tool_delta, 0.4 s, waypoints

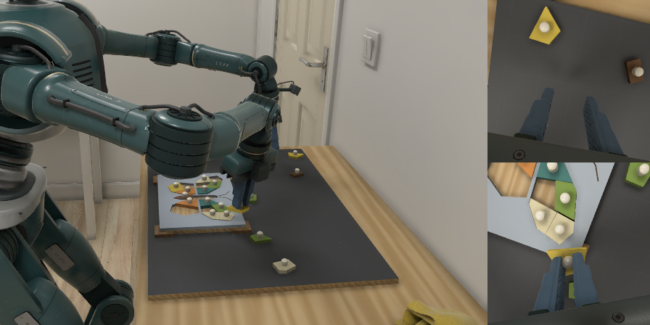R 13 491 1009, -14 98 16, 74 -1 67, 11. L 100 496 1391, 19 98 3, 15 1 -99, 36. Base. Camera 571, 1 37 93, 100 -4 0

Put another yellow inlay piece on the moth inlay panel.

R582466522518501418489 L565461512513501442500 B500500500
